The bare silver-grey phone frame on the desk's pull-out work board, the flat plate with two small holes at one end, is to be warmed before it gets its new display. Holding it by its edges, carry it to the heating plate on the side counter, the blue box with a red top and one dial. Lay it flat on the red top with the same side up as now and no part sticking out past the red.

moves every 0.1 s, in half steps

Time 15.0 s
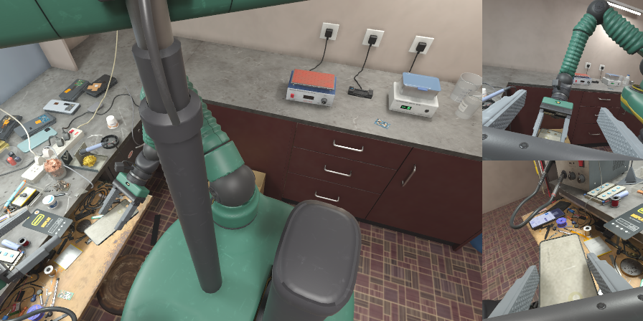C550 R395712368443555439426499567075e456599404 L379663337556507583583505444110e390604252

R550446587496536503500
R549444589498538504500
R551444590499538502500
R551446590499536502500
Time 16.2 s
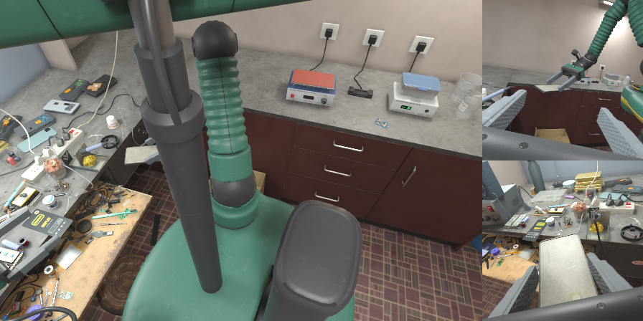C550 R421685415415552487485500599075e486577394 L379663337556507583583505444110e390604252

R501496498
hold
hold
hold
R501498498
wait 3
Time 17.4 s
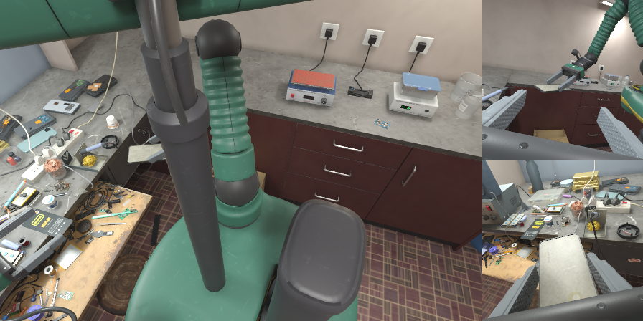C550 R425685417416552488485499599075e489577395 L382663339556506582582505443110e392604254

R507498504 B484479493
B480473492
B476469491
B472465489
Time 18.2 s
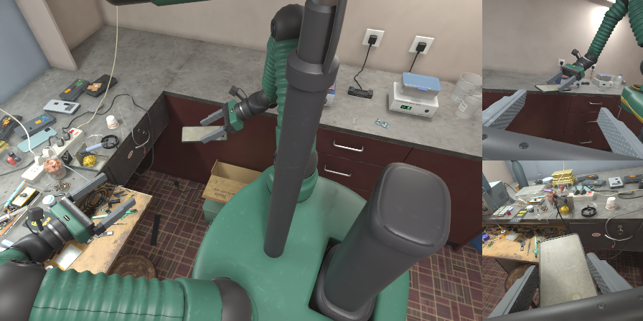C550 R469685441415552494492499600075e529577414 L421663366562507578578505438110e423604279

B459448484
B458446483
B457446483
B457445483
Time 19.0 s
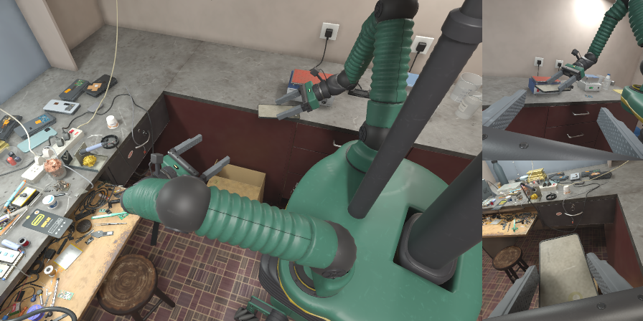C550 R540685471415552503503500600075e596577437 L484663402570507571571505430110e476604314

B460450484
B462452485
B465455486
B468458487
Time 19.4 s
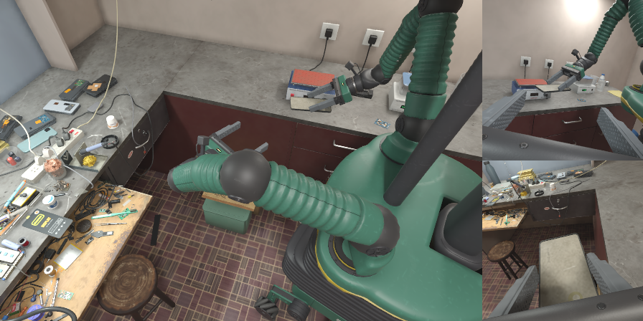C550 R571685481415552507507500600075e626577445 L512663415573507568568505427110e501604328

B470462488
B473466489
B477471491
B481476493
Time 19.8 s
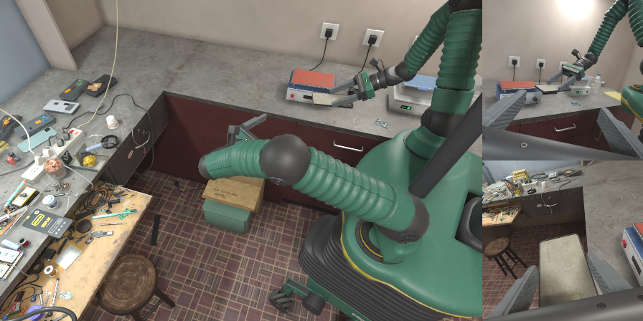C550 R593685487415552509511500599075e648577450 L532663423575507566566505425110e519604337

B485481494
B490486495
B494491497
hold
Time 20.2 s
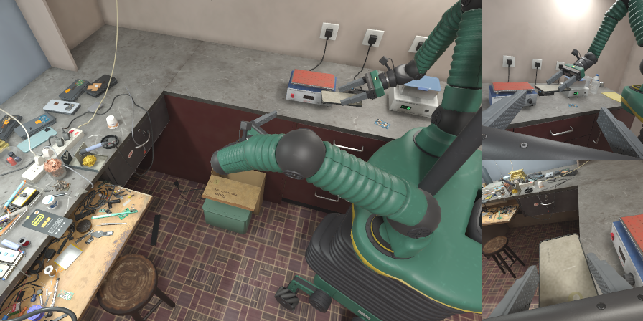C550 R601685490415552510512500599075e658577451 L539663426576507565565505424110e527604341

hold
hold
R494498515
R492500539500502500500
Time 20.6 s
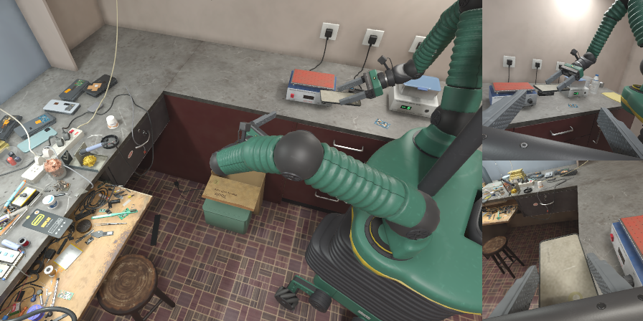C550 R599685492415552510512500599075e657578452 L539663426576507565565505424110e527604341

R487504566500506500500
R481508585501508498500
R475508596499508497500
R473506604499508497500
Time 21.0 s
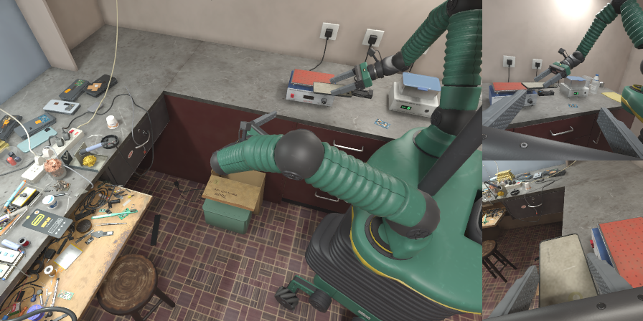C550 R595687510416553513516501599075e655583460 L539663426576507565565505424110e527604341

R473506608501508498500
R473506608501510498500
R473506608501510498500
R474508606504510497500
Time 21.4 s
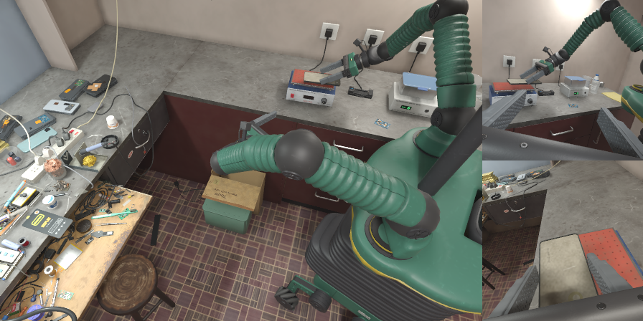C550 R589690534418555517521501598075e651592469 L539663426576507565565505424110e527604341

R474514597504510497500
R480522582501508498500
R488532551
R495536522502504501500
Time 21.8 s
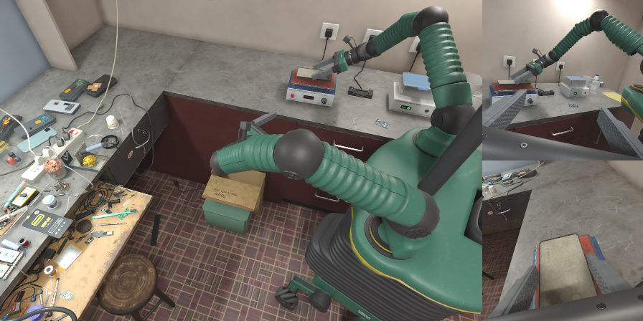C550 R585696548419556520524501597075e648604477 L539663426576507565565505424110e527604341

R500528504
R501516498
R502504496
hold
hold
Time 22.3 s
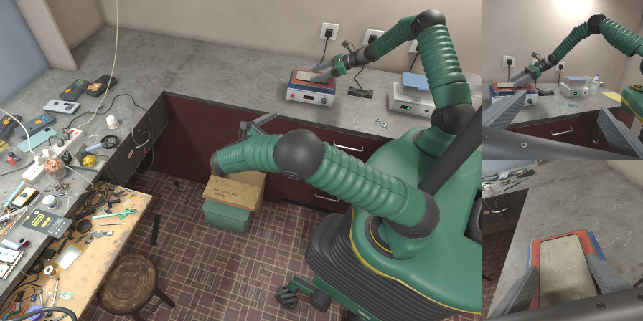C550 R585700549419555521525500597075e648607479 L539663426576507565565505424110e527604341

hold
hold
hold
hold
R502498496500500500515
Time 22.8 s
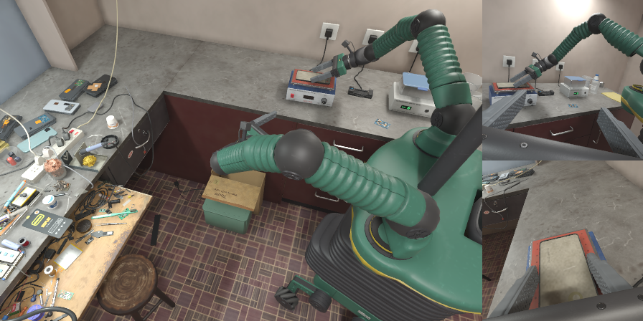C550 R585700549419555521525500597075e648607479 L539663426576507565565505424110e527604341

hold
hold
hold
R504486497501500498510
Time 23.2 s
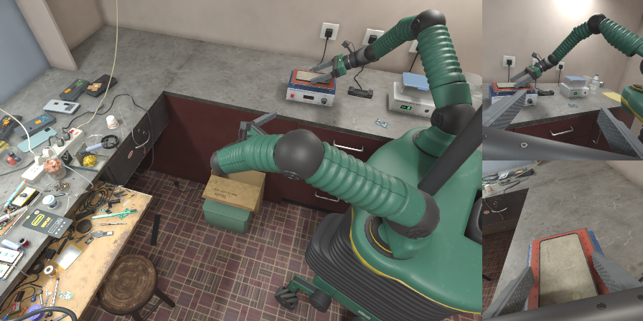C550 R585700549419555521525500597090e648607479 L539663426576507565565505424110e527604341

R510468494
R525450484500500500510
R541434470
R557432454
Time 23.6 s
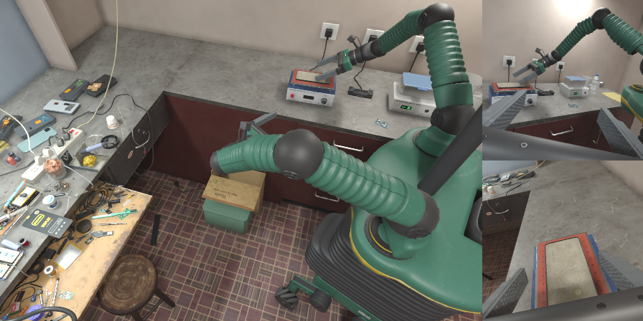C550 R590692546420556521526500597110e650599474 L539663426576507565565505424110e527604341

R569440437
R571450429
R567456432
R556464444
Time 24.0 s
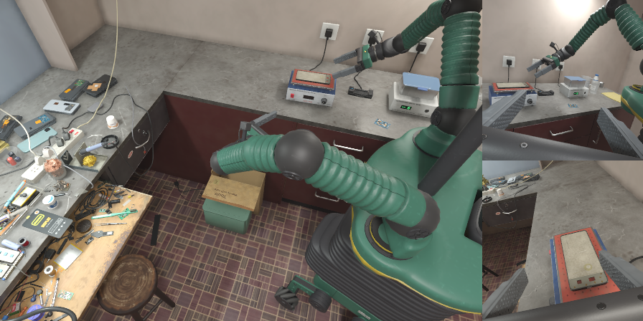C550 R605681533420556522526500597110e657586463 L539663426576507565565505424110e527604341

R541474459
R523484474
R511492488
hold
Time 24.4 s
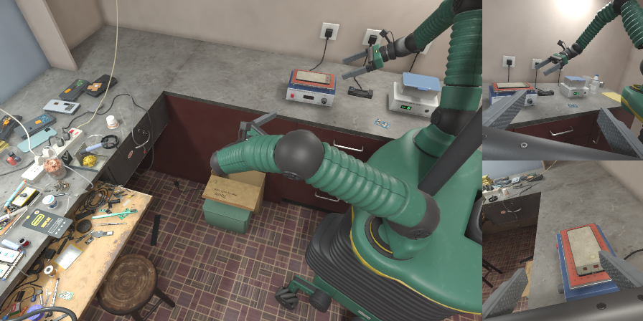C550 R611678527420556521526500597110e659583459 L539663426576507565565505424110e527604341

R501496498
hold
hold
hold
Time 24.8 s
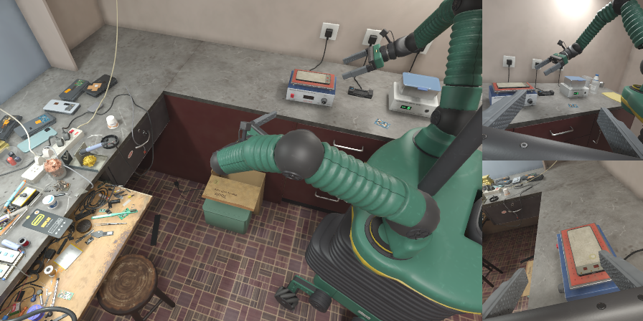C550 R611677527420556521525500597110e659583459 L539663426576507565565505424110e527604341

hold
hold
hold
hold
